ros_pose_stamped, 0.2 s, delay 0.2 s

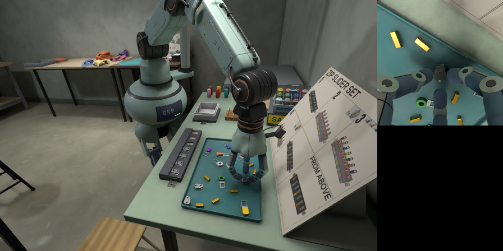R 602 -59 37, 0 0 -100, 65 -76 0, 22, tips 0 -19 147, 16 9 147, -17 10 146. Base. Camera 878 -403 433, -75 46 -48, 56 82 -8
pose: {position: {x: 0.6023, y: -0.0587, z: 0.0366}, orientation: {x: 0.939, y: 0.345, z: -0.003, w: 0.002}}
gripper: {position: 0.0215}
thumb: {thumb_x: 0.0000, thumb_y: -0.0185, thumb_z: 0.1468}
index: {index_x: 0.0163, index_y: 0.0091, index_z: 0.1467}
middle: {middle_x: -0.0166, middle_y: 0.0096, middle_z: 0.1463}
base: {forward: 0.0000, left: 0.0000, turn_left: 0.000}

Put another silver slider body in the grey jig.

pose: {position: {x: 0.6025, y: -0.0587, z: 0.0314}, orientation: {x: 0.941, y: 0.340, z: -0.002, w: 0.002}}
gripper: {position: 0.0217}
thumb: {thumb_x: 0.0000, thumb_y: -0.0184, thumb_z: 0.1468}
index: {index_x: 0.0168, index_y: 0.0095, index_z: 0.1468}
middle: {middle_x: -0.0167, middle_y: 0.0096, middle_z: 0.1463}
base: {forward: -0.0001, left: 0.0001, turn_left: 0.000}
